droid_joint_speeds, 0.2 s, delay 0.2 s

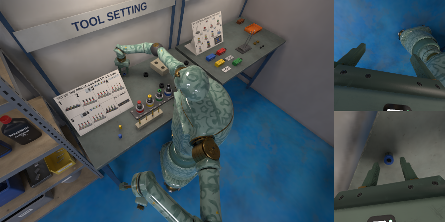R joints 97 73 -105 59 -110 92 -115, 453 -629 60, 0 -1 -100, -96 28 0, 50. L joints 122 79 -94 126 154 -131 71, 353 354 242, 0 0 -100, -42 -91 0, 110. Torso joints 320. Base. Camera 339 467 1069, -15 -54 -83, -98 16 7

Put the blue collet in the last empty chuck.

[-0.10, -0.01, 0.04, -0.05, 0.11, -0.14, 0.01, 0.54, 0.00, 0.00, 0.00, 0.00, 0.00, 0.00, 0.00, 0.00, 0.000, 0.000, 0.000, 0.00]
